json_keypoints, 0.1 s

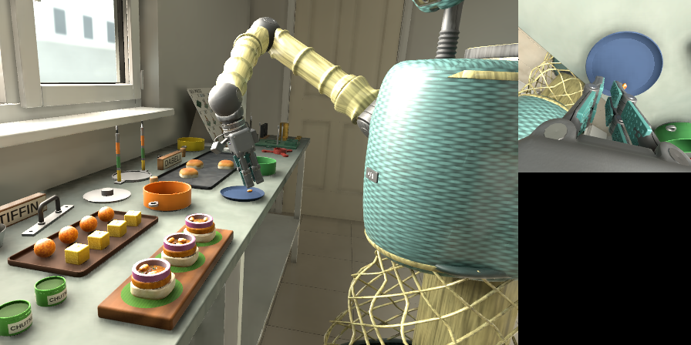R 481 -151 58, -35 -6 -93, 20 -98 -1, 15. Camera 640 855 331, -17 -95 -24, -99 16 5
{"arm": {"points": [523.4, -143.9, 169.5, 477.5, -134.4, 57.7, 484.6, -168.6, 57.3]}}

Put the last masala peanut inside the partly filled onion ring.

{"arm": {"points": [511.6, -172.4, 164.4, 465.4, -163.8, 52.6, 471.8, -198.2, 52.8]}}
